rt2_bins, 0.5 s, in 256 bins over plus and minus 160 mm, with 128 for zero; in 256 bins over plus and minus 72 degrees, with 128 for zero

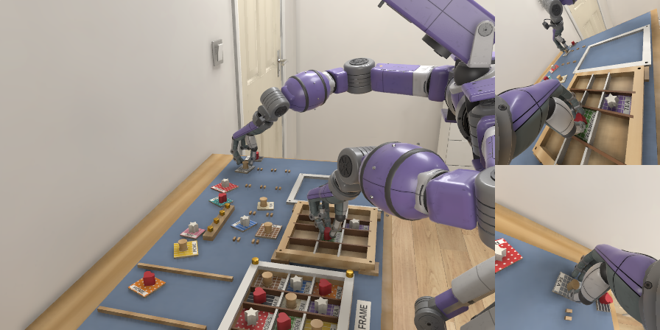R 692 -174 39, 0 0 -100, 96 -27 0, 24, tips 15 27 124, 24 67 125, 6 67 126, -10 40 66. L 381 205 42, 1 -3 -100, -71 70 -3, 11, tips 15 -33 124, 24 -59 125, 6 -58 125, -10 -43 55. Base. Camera 289 1052 531, 29 -89 -37, -96 -29 -5

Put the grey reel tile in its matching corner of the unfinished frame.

0 128 128 128 128 128 128 255 128 130 128 128 123 128 128 122 128 128 128 128 131 129 141 128 128 128 198 128 136 129 129 120 129 128 121 129 128 128 129 128 128 128
